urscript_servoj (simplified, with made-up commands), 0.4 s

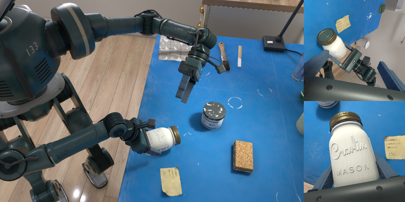R joints 59 -16 -80 70 -131 60 11, 407 284 813, 19 56 -80, 95 -33 -1, 76. L joints -16 69 34 100 -59 81 30, 404 402 982, 39 -73 -56, 27 -50 83, 110. Torso joints 337. Camera 811 -20 1668, -51 37 -77, 59 81 0
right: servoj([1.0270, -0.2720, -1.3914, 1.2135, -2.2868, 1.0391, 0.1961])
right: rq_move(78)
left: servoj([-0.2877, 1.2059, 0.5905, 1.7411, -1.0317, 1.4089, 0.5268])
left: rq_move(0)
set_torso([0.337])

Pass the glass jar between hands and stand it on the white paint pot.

right: servoj([1.0335, -0.2717, -1.2537, 1.2368, -2.1797, 0.9808, 0.2051])
right: rq_move(101)
left: servoj([-0.2882, 1.2054, 0.5913, 1.7417, -1.0322, 1.4091, 0.5270])
